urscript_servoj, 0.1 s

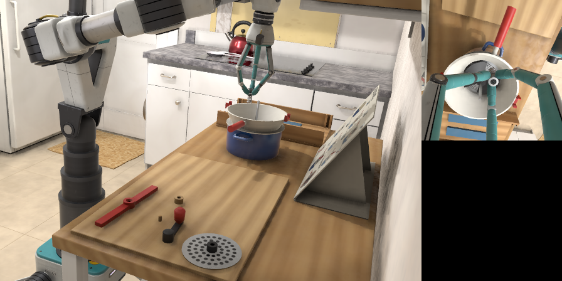R joints 113 11 -86 87 111 -97 -84, 562 85 225, -5 3 -100, -95 30 6, 10, tips 0 -9 199, 10 7 199, -11 6 199. Torso joints 306. Base. Camera 861 -1174 531, -29 89 -35, 94 34 8
servoj([1.9737, 0.1926, -1.5058, 1.5193, 1.9438, -1.6927, -1.4706])
rq_move(240)
set_thumb([0.000, -0.009, 0.199])
set_index([0.010, 0.007, 0.199])
set_middle([-0.011, 0.006, 0.199])
set_torso([0.306])
set_base([0.000, 0.000, 0.0000])

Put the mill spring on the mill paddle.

servoj([1.9740, 0.0293, -1.4966, 1.3271, 1.9298, -1.6996, -1.4959])
rq_move(255)
set_thumb([0.000, 0.001, 0.195])
set_index([-0.002, 0.001, 0.194])
set_middle([0.004, -0.003, 0.193])
